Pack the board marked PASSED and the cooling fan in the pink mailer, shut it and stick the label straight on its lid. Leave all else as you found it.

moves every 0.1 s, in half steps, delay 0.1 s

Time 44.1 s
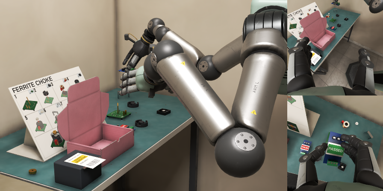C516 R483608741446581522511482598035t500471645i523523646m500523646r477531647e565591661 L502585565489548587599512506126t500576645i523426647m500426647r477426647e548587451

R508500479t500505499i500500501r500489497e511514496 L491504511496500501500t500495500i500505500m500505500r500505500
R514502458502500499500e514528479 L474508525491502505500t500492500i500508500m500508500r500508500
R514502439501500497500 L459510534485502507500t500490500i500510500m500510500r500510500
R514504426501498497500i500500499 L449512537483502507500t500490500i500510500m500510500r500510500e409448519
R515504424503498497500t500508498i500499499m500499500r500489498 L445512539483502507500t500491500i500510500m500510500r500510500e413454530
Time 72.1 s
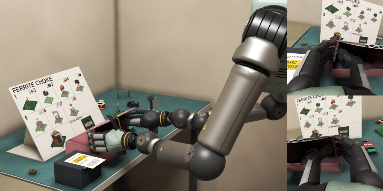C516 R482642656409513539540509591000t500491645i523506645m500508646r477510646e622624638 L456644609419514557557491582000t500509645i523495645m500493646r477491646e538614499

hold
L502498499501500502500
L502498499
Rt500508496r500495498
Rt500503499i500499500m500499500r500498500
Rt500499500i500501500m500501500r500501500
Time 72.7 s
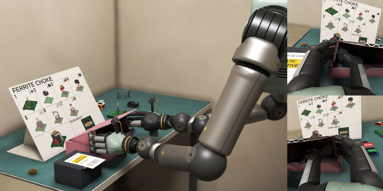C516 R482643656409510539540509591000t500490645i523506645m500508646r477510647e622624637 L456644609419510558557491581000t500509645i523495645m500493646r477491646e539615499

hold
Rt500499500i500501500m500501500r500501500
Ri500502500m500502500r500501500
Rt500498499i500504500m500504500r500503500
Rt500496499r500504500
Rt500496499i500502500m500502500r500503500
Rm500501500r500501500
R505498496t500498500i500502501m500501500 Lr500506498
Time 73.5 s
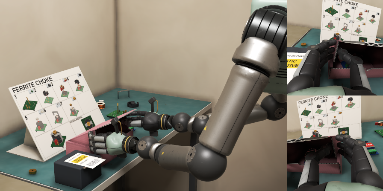C516 R482643656409510539540509591009t500486645i523510645m500512646r477514646e622624637 L456644609419510558557491581000t500509645i523495645m500493646r477491646e539615499

R523496486t500495500i500507501m500505500r500504500
R544492482t500498500i500505501m500503500r500501500e537500505
R559482500496492495500t500495500i500507501m500505500r500504500 L504498499
R563472526494484487500t500493500i500508501m500507501r500507500
R551464553494478481500t500490500i500510501m500510501r500510500
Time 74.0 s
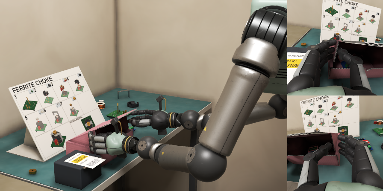C516 R492641655408514535537509593018t500481645i523517646m500517646r477517646e630623640 L456644609419510558557491581000t500509645i523495645m500493646r477491646e539615499

R528460567493474477500t500489500i500512500m500512500r500511500
R497450562490472476500t500488500i500512500m500512500r500512500
R470444543490472476500t500488500i500512500m500512500r500512500e470444617 Li500503498m500503499
R445442524492472475500t500487500i500512500m500512500r500512500e431450600
R427450509492472475500t500487500i500512500m500512500r500512500e399460572
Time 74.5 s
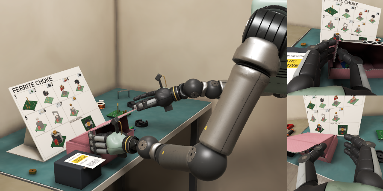C516 R492629668407535511515511598050t500466645i523533647m500533647r477534647e638611669 L456644609419510558557491581000t500509645i523494645m500493646r477491646e539615499

R415472490492472475500t500487500i500512500m500512500r500512500e377470542
R409496472492472475500t500487500i500512500m500512500r500512500e363476519
R406518457493472477500t500488500i500511500m500511500r500511500e361478499
R409530452493474477500r500507500
R411534451493476479500
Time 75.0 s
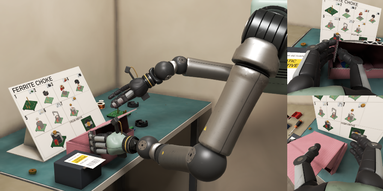C516 R468628662417554485494518598085t500448645i523551647m500551647r477551647e606604679 L456644609419510558557491581000t500509645i523495645m500493646r477491646e539615499

R415532452493478479500
R421530456494478481500
R428528460494480483500
R439524467495484485500
R454518475496488489500
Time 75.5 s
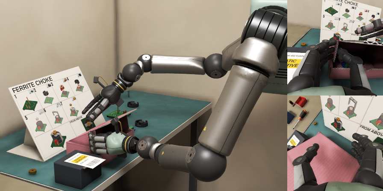C516 R446637650433565466478527594090t500445645i523553647m500553647r477553647e572591670 L456644609419510558557491581000t500509645i523495645m500493646r477491646e539615499

R474512485498494492500
hold
hold
hold
hold
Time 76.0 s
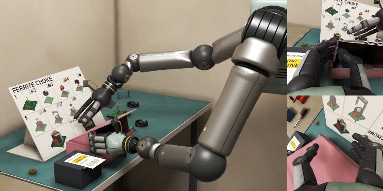C516 R441639647437568462475529592090t500445645i523553647m500553647r477553647e560581664 L456644609419510558557491581000t500509645i523495645m500493646r477491646e539615499

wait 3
R503498497
hold
R504498499
hold
R503500497
R503510484503498503500
R504520473504498505500 Lt500488494r500505499
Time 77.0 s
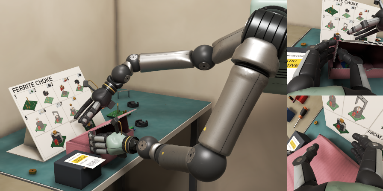C516 R440639647437568462475529592090t500445645i523553647m500553647r477553647e560581664 L456644609419510558557491581000t500509645i523495645m500493646r477491646e539615499

R506524473504498505500
R505520477
R507518483
R510516486 Lt500492496i500502499m500502499r500504499
R508510493 Lt500498499i500501500m500501500r500501500
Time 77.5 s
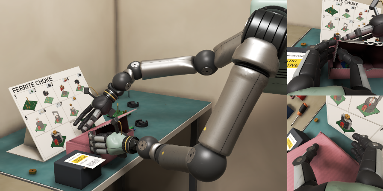C516 R441645641436567463473526593090t500445645i523553647m500553647r477553647e562586662 L456644609419510558557491581000t500509645i523495645m500492646r477490646e539615499

Lt500501500i500499500m500499500r500500499
R505508496502498499500 Lr500499500
Lt500501500i500499500m500499500
Lt500501500i500499500m500499500r500499500
Lt500504500i500496500m500496500r500497500
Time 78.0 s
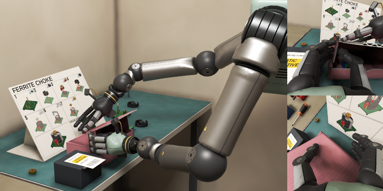C516 R441646641435566462473527592090t500446645i523553647m500553647r477553647e562587661 L456644609419510558557491581002t500511645i523493645m500491646r477489647e539615499

Lt500504500i500496500r500495500
R505504496 Li500497500r500497500
Li500497501m500498500r500499500
Rt500499500 L507498496t500502500i500497501m500498500
R506504498505500503500t500499499 L523498486t500505500i500493501m500495500r500497500e502496487
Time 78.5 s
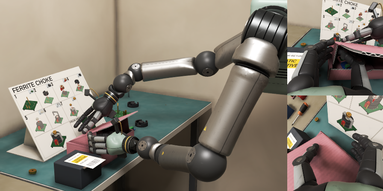C516 R441646641436566462473527592090t500445645i523553647m500553647r477553647e562587661 L456644609419510558557491581009t500515645i523489645m500487646r477485647e539615499

L541496478499500498500
R507504496505500503500 L562488470494502494500
R507504496504500505500 L573480466490502489500
R507506496506498506500 L571474473484502484500e506484448
R506504498507498510500t500501501 L563470482478504478500i500499500e495480458
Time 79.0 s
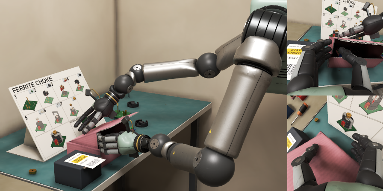C516 R442646640434565463473525593091t500444644i523553647m500553647r477553647e564589662 L469642603420516558558492581019t500519645i523483646m500482646r477482647e543614489

R508508498512500517500 L558468490476506476500e490482470
R511512496516500524500 L556472497475506474500
R513512494517500528500t500502501e549540509 L551482515477504474500
R511510494517500528500e544534507 L543494535477504476500
R511510496517498526500 L536504554477506476500
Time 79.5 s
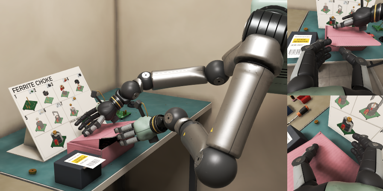C516 R443647640422554470469509595090t500445645i523553647m500553647r477553647e576599664 L486636602431548554560496580019t500519645i523482646m500482646r477482647e541612486

R510510497515498520500 L531510564477506476500
R508510499510500511500t500501500 L528514567478504478500
R506506500 L528512562479504480500
L524508549484504482500
L517506532489502487500
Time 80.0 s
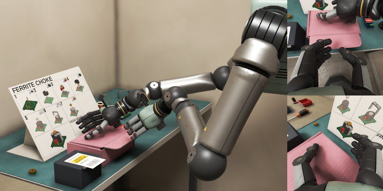C516 R444647639415546473469498595090t500446645i523553647m500553647r477553647e580602664 L493639616444569546563500578019t500519645i523482646m500482646r477482647e540616504

L509504516
Rt500499500
hold
hold
hold
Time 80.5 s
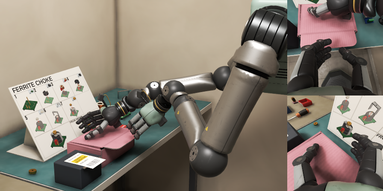C516 R444647639415546473469498595090t500446645i523553647m500553647r477553647e580603664 L495640621448574543563500577019t500519645i523482646m500482646r477482647e543618511

hold
hold
L500498500
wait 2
L504502499
R504506499506500504500 L503516497
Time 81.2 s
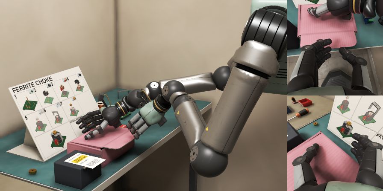C516 R444647639415546473469498595090t500446645i523553647m500553647r477553647e580603664 L495640621448574543563500577019t500519645i523482646m500482646r477482647e543618511

R506508498507500510500 L505532496
R506508498507500510500 L507540496
R504506499506500506500 L504540494e505500490
L503540495501502502500e501498489
L501540497502502506500e501500491
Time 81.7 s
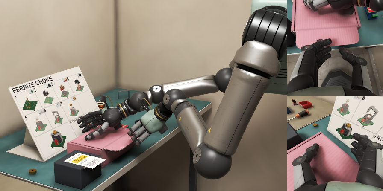C516 R444647639412541475469493595090t500446645i523553647m500553647r477553647e582604663 L496649620448574543563500577019t500519645i523482646m500482646r477482647e544619509

L498538501507500508500e502500493
R504508501503500497500 L495536504509500510500e499498492
R503508501501500496500t500498499 L491534505510500511500i500500501
R502506499499500490500 L489530506508500512500
R504502494493500477500 L488520508511500513500
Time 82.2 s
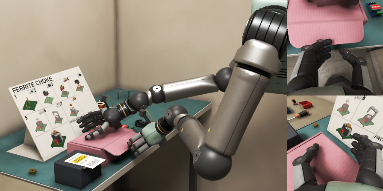C516 R444647639413542475469494595089t500446645i523553647m500553647r477553647e582604663 L494658621443567547564500577019t500519645i523483646m500482646r477482647e544618506

R505498490485498465500 L485508511513500515500
R501494496482500464500 L479502513514500518500i500497502
R499496498483500466500t500500501 L473496515517500522500
R499498498483500468500r500495501 L471484516517500520500i500495503
R501500497484502469500r500491502 L473470515514500517500
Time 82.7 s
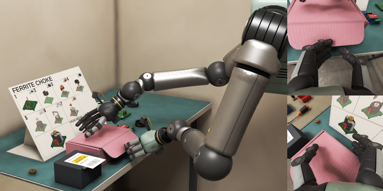C516 R443647639426559467470514594091t500444644i523553647m500553647r477560645e572596663 L490661623434551554564501577019t500519645i523485645m500483646r477482647e545618507

R501500497485502473500t500501500r500489502 L475464514i500493503m500499501e480494509
R501502497486502475500r500488502 L479460513
R501504497487502479500r500487502 L480456511497502497500i500493502
R503504497490504482500r500487501 L482458510493502492500
R504504494491504486500r500487501 L482464510490500489500
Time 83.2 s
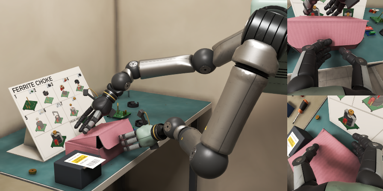C516 R442646640441570460474531592090t500445645i523553647m500553647r477557646e558583660 L485653627431544557564501577020t500519645i523483647m500481647r477482647e542618508

R506504494493502492500 L484472509486500483500
R506504494494502496500r500490501 L484478509482500476500
L484480509481500474500e492496534
Rr500490502 L486484509483500478500e499500536
R508506491501500502500 L489492504487500485500i500498501e507504534
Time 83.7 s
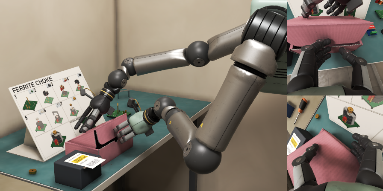C516 R442646640445572458477536591091t500445645i523553647m500553647r477552646e553576657 L481647629441564548564500577020t500519645i523480647m500481647r477482647e538616515

R511508490506500513500 L497506499493500490500e511506522
R513508489511500522500r500492501 L503518497496500493500
R515508489512500525500t500502501r500494501 L505524496
R515510489513500527500 L505522496497502497500i500499500
R515510489514500529500t500502501r500495501e559552515 L501514497
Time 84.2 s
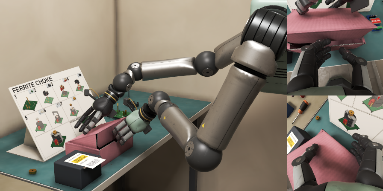C516 R443646639436567462472526593091t500444645i523553647m500553647r477550647e564589661 L481650628445571545563500577020t500519645i523480647m500481647r477482647e540617517

R515510489516500529500t500502500r500495500 L502502499
R515516489519500534500t500502500r500497500 L517494493i500499500
R517520488523500539500 L532488481i500500499
R518518490525500538500r500499500 L540474474i500501500
R513514494521500531500r500500499 L543464476
